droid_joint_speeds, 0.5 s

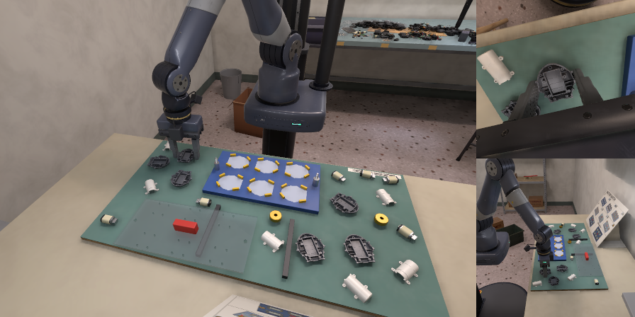R joints 30 42 97 0 41 -36, 424 -206 24, 1 0 -100, -10 100 0, 53. Torso joints 473. Base. Camera 938 105 476, -74 -22 -63, -27 96 -3

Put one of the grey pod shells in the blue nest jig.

[-0.05, -0.15, -0.02, 0.00, 0.17, -0.13, 0.60, 0.000, 0.000, 0.000, 0.000]
